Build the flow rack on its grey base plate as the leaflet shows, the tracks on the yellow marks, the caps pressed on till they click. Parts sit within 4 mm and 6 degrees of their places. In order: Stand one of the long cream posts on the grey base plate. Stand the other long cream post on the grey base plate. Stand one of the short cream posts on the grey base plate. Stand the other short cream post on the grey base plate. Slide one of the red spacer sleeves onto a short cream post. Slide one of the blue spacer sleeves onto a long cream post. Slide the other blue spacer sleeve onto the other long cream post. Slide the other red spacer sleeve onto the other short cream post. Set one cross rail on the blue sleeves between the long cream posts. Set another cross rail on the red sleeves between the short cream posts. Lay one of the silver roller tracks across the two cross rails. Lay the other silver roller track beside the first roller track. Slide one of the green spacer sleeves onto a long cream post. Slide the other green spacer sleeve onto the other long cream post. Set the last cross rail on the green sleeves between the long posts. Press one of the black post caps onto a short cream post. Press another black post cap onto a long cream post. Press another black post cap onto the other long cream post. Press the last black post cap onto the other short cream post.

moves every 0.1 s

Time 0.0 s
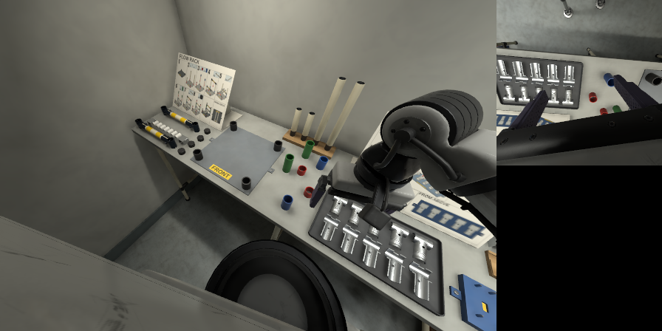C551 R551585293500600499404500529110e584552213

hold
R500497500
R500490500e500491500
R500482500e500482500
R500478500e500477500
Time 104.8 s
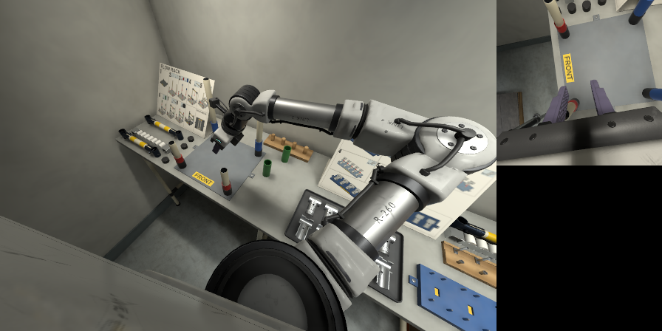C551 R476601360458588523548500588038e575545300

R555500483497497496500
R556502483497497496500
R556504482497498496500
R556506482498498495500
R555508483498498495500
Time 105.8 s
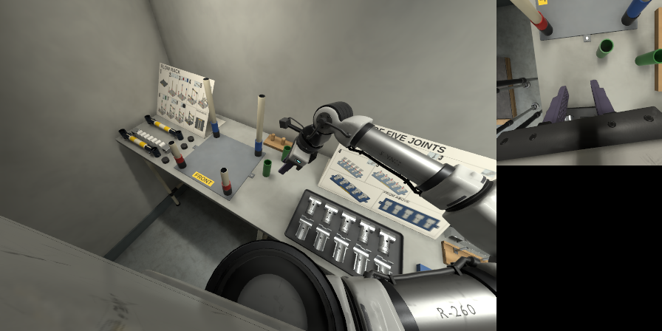C551 R531608343469594514542501591038e593556257

R518505495
hold
R501500500500500499500
hold
hold
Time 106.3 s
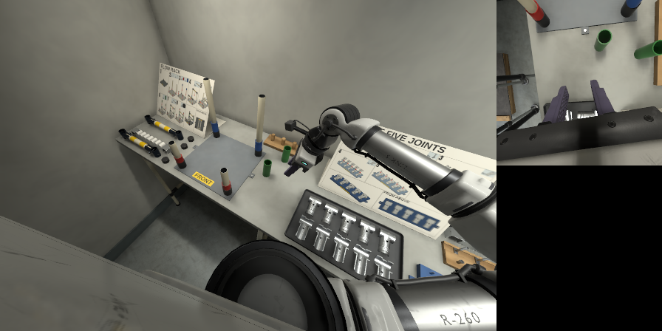C551 R534609342470595513541500591038e593556254

B501496496
B503489490
B504481483
B506474477
B507468472
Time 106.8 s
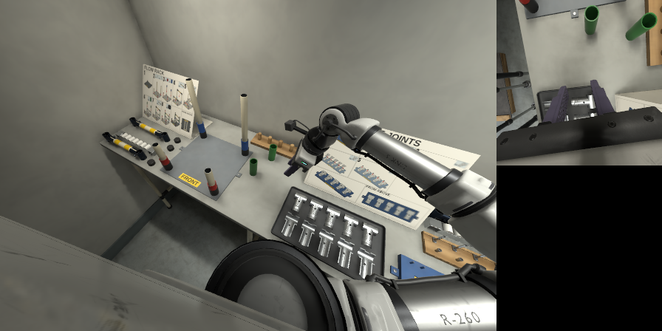C551 R534609342471595513541500591038e593556254

B508464468
B509461466
B509460465
B508461465
B508463467
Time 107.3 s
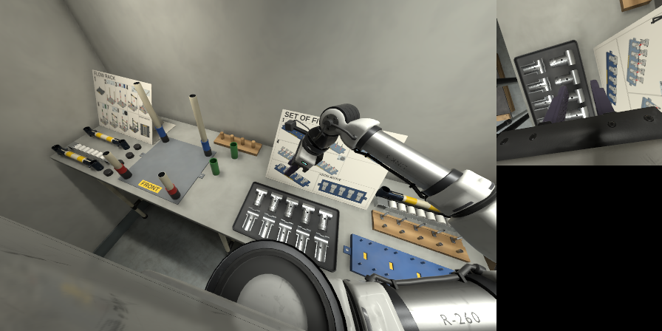C551 R534609342470595513541501591038e590556255

B507467470
R499500500 B506473475
B505479481
B503486488
B501494494
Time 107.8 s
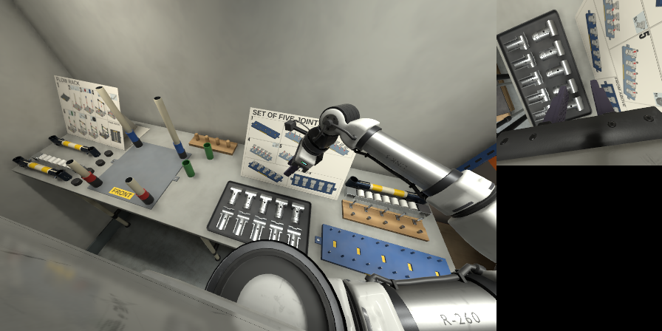C551 R534609342470595513541501591038e592556254

hold
hold
hold
hold
R514500493500500499500
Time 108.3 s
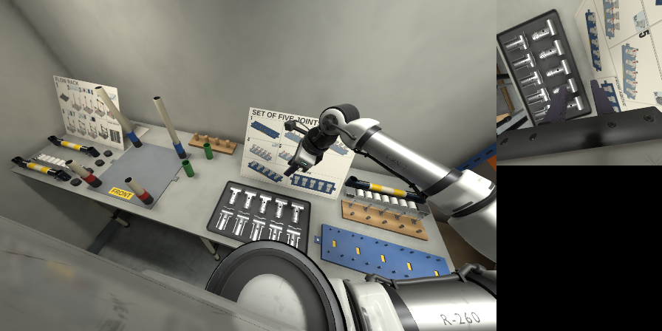C551 R534609342470595513541500591038e593556254

R528500486499499498500
R540500480498499497500
R546501478498499497500
R549501478499498497500
R550500480499498496500
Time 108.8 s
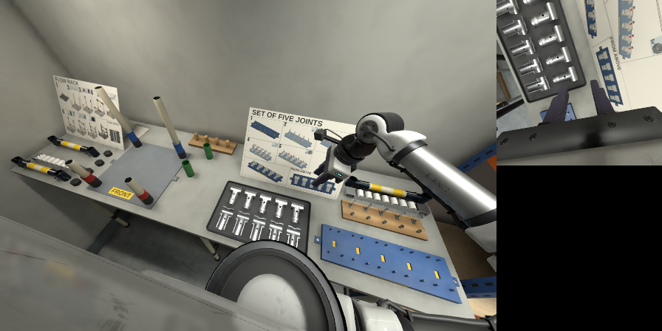C551 R557609331475596510539500592038e593558238

R551500483498499496500
R552501485498499496500
R553501489498498496500
R553501492498498496500
R553501495498499496500
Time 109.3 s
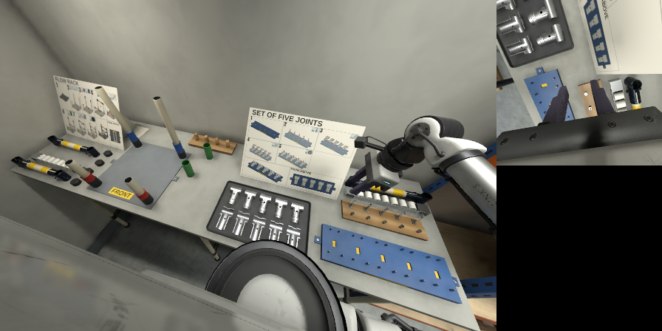C551 R585609324481598507536501593038e591559230

R554501498498499495500
R554503501498498495500
R553505505499498496500
R553509508499499496500
R552513510499499495500
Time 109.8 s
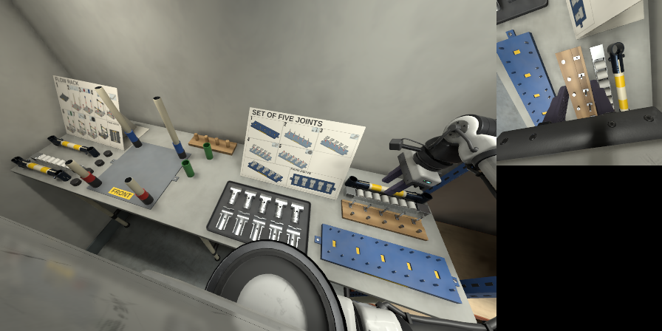C551 R614612326487599504534501594038e593560237

R549517513499498495500
R547520516499498495500
R545523519499499495500
R544526521499499495500
R542527522499499495500
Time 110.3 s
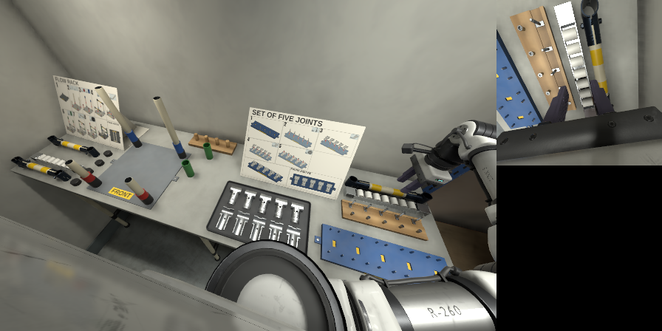C551 R638623334494600501531501595038e595565254

R539526522499499495500
R533521518499499496500
R524516514499499497500
R513509508
hold
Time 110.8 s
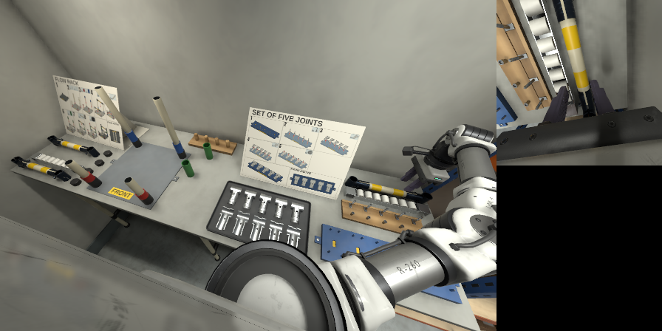C551 R651632341498600499530501595038e592571273

hold
hold
hold
R500500501
R496504502
R489512505
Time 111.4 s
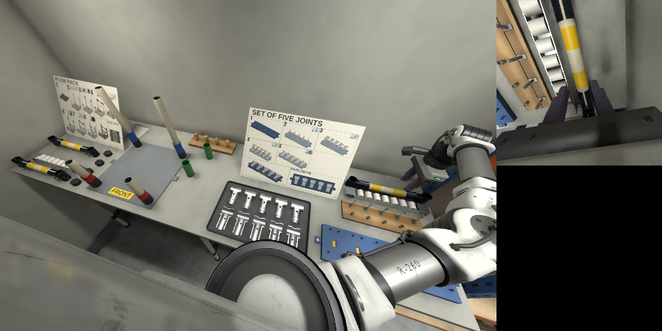C551 R651632342499600500530501595038e592571273

R484520507500500499500
R483524507
R486525506
R491524503
R496522502
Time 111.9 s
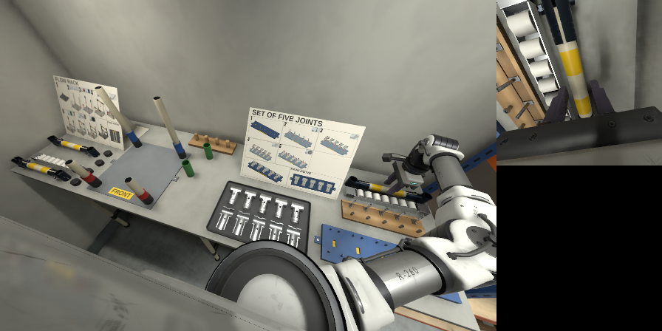C551 R643645344500600500530501595038e593576270

R499519500
R500515500
R500507500
hold
hold
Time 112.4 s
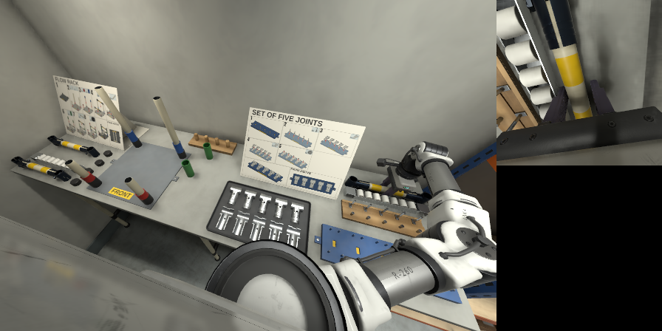C551 R643651345500600500530500595038e593580271

R500500500500500500478
hold
hold
hold
hold
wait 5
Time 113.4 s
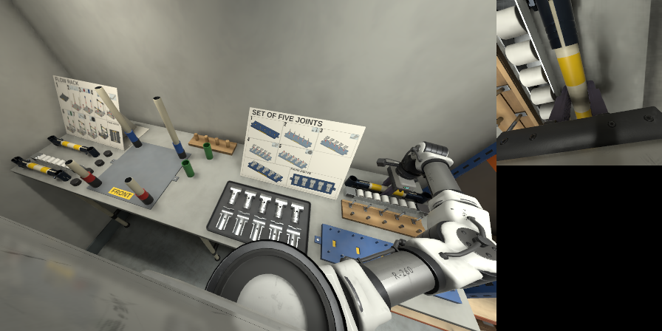C551 R643651345500600500530500595027e593580271

R500485500
R500470499
R500457496500501500500
R499453492501502500500
R498450487500504500500
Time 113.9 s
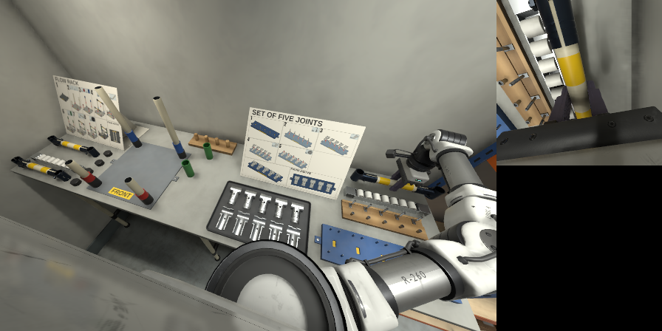C551 R643638343500600500531500595027e594571267

R498450481500505500500
R498449480500506500500
R498449480500506501500
R498449480500506501500
R498450480500506500500
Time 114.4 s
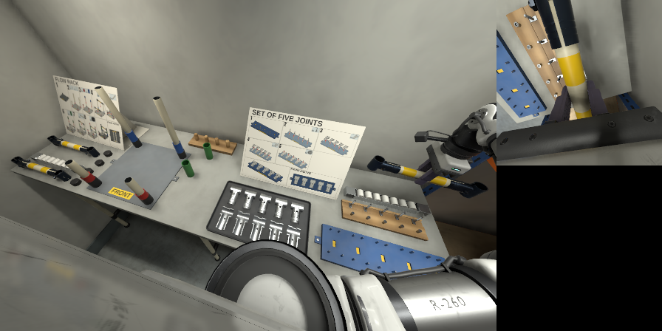C551 R642611334500600500540500592027e593558257

R497449480500506500500
R496451480500505500500
R490458478499506500500
R482468478499506500500
R470479477500506501500
